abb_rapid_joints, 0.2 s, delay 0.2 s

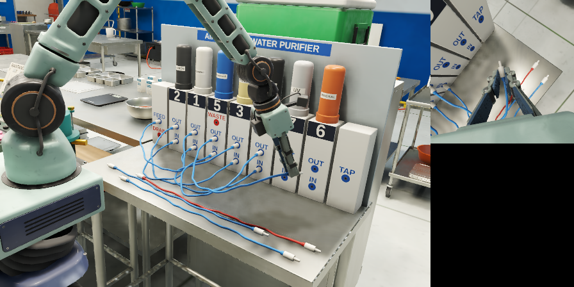R joints 28 30 -6 109 -1 16 6, 514 -326 168, 33 -27 -90, -61 -79 1, 13. Torso joints 440. Base. Camera -316 -682 563, 76 55 -36, 60 -80 5
MoveAbsJ [27.8,29.6,-5.9,109.2,-0.7,15.9,6.1], vmax, fine, tool0;
g_MoveTo 13.3;
Set_torso [439.6];
Set_base [0.0,0.0,0.0];

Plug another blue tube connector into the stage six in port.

MoveAbsJ [41.2,36.3,10.2,97.2,-1.0,22.5,-13.8], vmax, fine, tool0;
g_MoveTo 0.0;
